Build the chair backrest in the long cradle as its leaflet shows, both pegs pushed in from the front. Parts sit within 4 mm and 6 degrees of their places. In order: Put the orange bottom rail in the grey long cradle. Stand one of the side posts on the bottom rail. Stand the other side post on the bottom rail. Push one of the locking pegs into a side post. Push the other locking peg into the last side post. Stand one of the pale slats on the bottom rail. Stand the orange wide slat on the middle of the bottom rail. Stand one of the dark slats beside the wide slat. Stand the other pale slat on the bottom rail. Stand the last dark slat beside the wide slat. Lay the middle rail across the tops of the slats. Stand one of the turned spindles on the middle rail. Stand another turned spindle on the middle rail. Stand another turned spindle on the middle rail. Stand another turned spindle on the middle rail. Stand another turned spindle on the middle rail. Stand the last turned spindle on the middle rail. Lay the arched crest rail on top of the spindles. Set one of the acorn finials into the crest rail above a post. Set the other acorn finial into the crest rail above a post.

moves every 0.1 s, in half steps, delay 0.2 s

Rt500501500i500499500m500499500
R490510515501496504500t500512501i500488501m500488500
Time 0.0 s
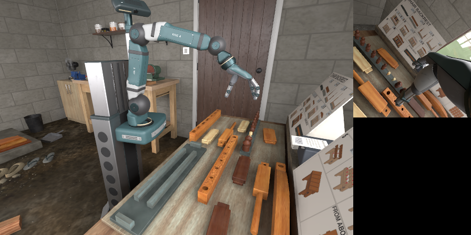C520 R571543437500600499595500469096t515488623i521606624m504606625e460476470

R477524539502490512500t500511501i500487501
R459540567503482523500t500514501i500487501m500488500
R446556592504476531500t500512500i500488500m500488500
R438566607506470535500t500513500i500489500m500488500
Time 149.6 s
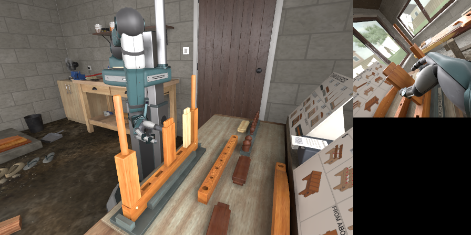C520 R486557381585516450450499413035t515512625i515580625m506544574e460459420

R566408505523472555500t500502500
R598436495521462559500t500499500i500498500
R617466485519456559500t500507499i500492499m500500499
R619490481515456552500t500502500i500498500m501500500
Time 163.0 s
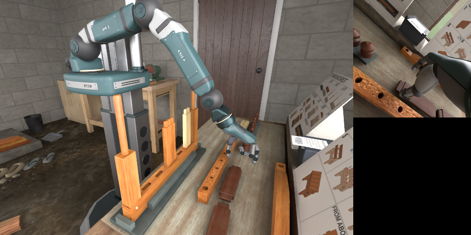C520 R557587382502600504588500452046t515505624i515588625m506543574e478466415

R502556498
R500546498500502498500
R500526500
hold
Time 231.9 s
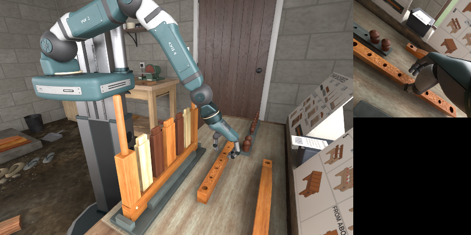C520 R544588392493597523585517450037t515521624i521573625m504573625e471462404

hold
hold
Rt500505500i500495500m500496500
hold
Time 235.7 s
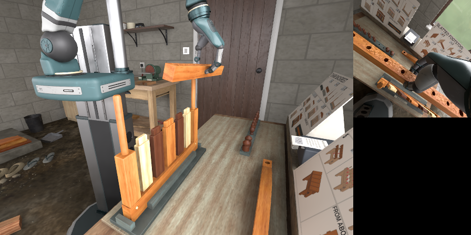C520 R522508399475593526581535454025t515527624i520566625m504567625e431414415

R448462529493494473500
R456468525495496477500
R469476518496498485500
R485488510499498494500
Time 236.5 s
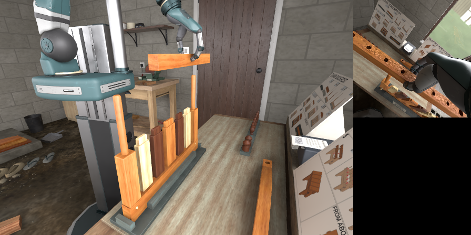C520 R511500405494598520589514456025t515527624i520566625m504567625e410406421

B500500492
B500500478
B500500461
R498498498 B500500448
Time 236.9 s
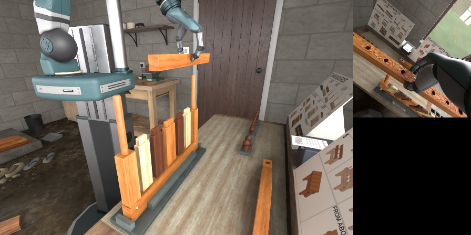C520 R510500402495598520587514454025t514527624i520566625m504567625e409406421

B500500438
B500500431
B500500427
R498498498 B501500428
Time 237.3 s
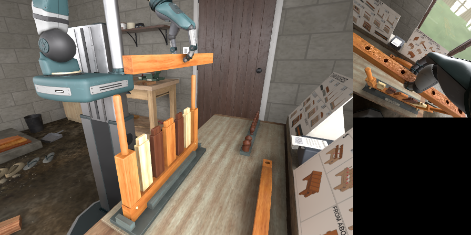C520 R502500383498598521578514439025t514527624i520566625m504567625e406406419

B501500433
B501500441
R500498502 B501500453
B501500467
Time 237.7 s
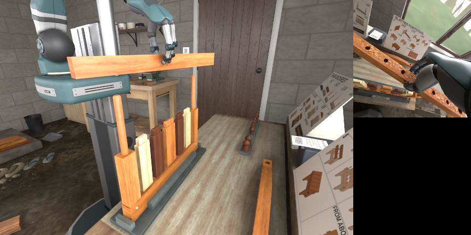C520 R489500363502598521564514425025t514527624i520566625m504567625e402406418

R500498502 B501500483
R502498502 B503500500
B508500517
B516501533
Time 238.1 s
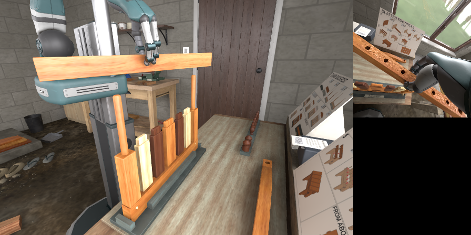C520 R484500358504598520560514421025t514527624i520566625m504567625e400406417

B523501546
R498498500 B528501554
B532502560
B534502566
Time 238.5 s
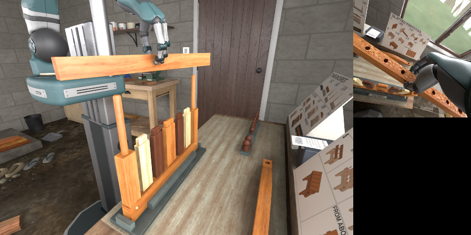C520 R489500364501598521570514430025t514527624i520566625m504567625e397406411

B533502566
B530502561
B526501554
B521501541
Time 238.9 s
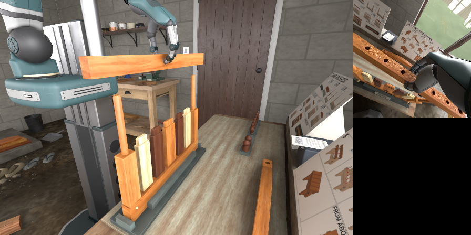C520 R493500373497598521583514446025t514527624i520566625m504567625e394406401

R500498500 B514500528
Rt502518495i500488497m501493497 B506500513
R500498500
hold
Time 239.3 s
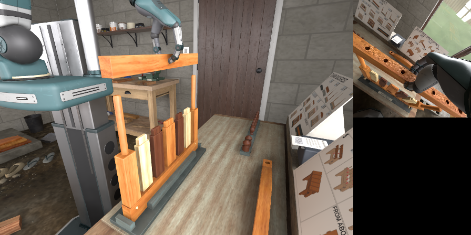C520 R494500376495598520587514453025t514527624i520566625m504567625e393406395

hold
hold
hold
hold
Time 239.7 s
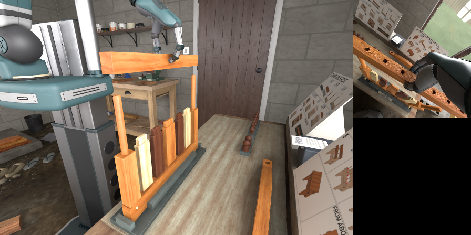C520 R494500376495598520587514453025t515527624i521566626m504567625e393406396

hold
hold
R498512498
R497524496
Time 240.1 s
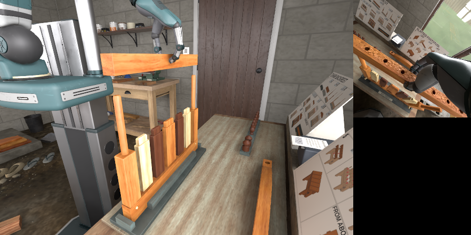C520 R494500377495598520587514453025t515527624i521566626m504567625e393406396

R497528496
R498524498
R498514500t503518495
hold
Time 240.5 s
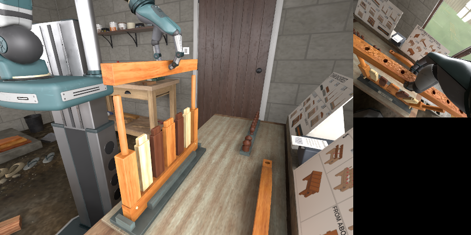C520 R494505376495598520587514453025t515527624i521566626m504567625e396406395

hold
R498504500502504498500
R498508498503508496500
R500506498503506496500
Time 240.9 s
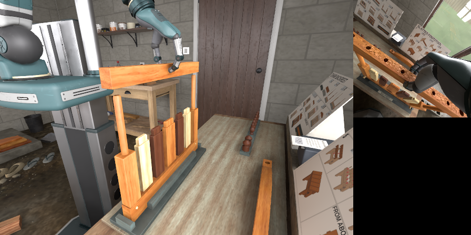C520 R494506376495598520587514452025t516527624i521566626m504567625e396406395

R500500500
hold
hold
R500498500498498500500
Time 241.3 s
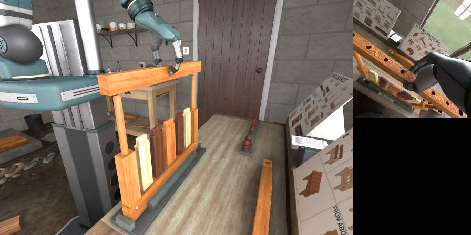C520 R494507376497598522586513450025t516527624i521566626m504567625e396406395

R500498502498494502500
hold
R500498500498498500500
hold
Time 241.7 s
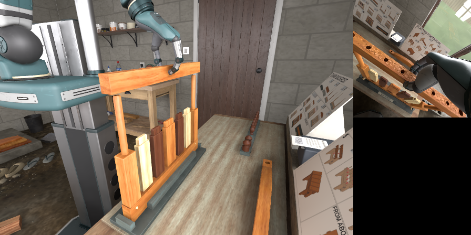C520 R494507376496598520587513452024t516527624i521566626m504567625e396406395

R498498500
hold
R500500500
R500504500
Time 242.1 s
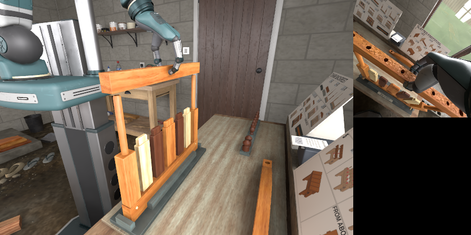C520 R494507376497598520587513452024t516527624i521566626m504567625e396406395

R500508500
R498512500
R498514500
R500514500
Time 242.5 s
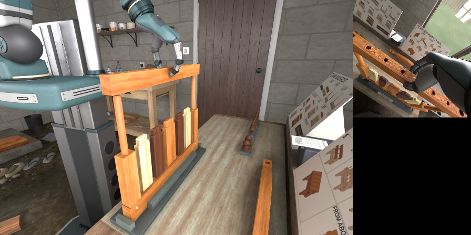C520 R494509376497598520587513452024t516527624i521566626m504567625e397406395

hold
R500500500
hold
hold
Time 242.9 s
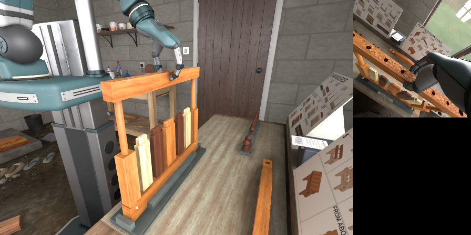C520 R494511376496598520587513452024t516527624i521566626m504567625e398407394

R500524500
R500550502
R498566502
R498570500
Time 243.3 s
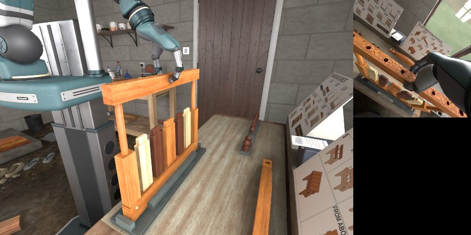C520 R494517376497598520587513452024t516527624i521566626m504567625e401408393

R498572500
R498570500
R500558500
R500544500
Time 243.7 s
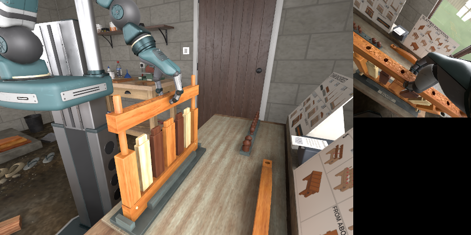C520 R494532376496598520587513452024t516527624i521566626m504567625e411412391

R498528500
R498518500
hold
R500502500
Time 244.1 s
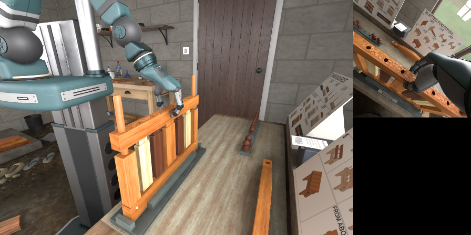C520 R494539376497598520587513452024t516527624i521566626m504567625e417415389

hold
hold
R500510502
R500520502t500514497i500490498m500495499
R500518500t500505499i500497499m500498499
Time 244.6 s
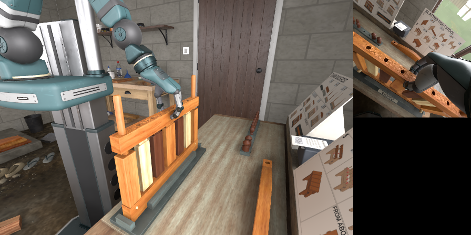C520 R494540376497598520587513452024t516527624i521566626m504567625e418415389

R500506500t500499500i500501500m500501500
Rt500497500i500504500m500503500
Rt500495500i500505500m500505500
Rt500493500i500508500m500508500
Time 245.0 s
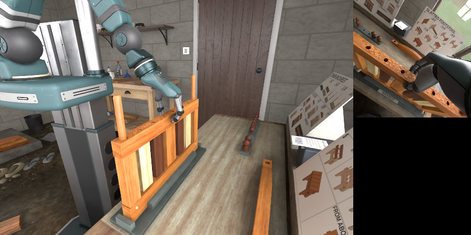C520 R494543376497598520587513452027t516525624i521567626m504568625e420416389

Rt500495500i500506500m500505500
Ri500503500
hold
hold
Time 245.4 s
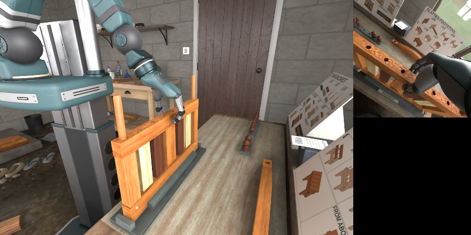C520 R494543376497598520587513452041t515519624i521575626m504575625e420416389

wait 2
R501474496
R502450488
R510444467499502508500
R522458442502502518500t500506500i500493499m500496500
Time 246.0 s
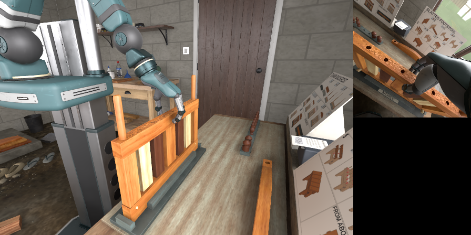C520 R494540375497598520587513452041t515519624i521575626m504575625e416414389

R535500416504504529500
R543542399506504535500i500494500m500496500
R542558397508502533500t500501500i500501500m500501500
R536554408508502529500t500505499i500498500m500499500
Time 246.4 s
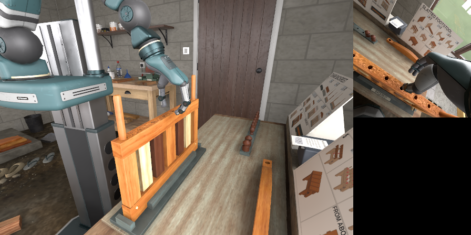C520 R499535362482596522583527450032t515524624i521569625m504571625e424420382

R525540431507500521500t500501500i500499500m500497500
R516526452504500515500t500506499i500495499m500498500
R507512475503500506500t501511497i500491498m500496499
Rt500499500i500501500m500499500
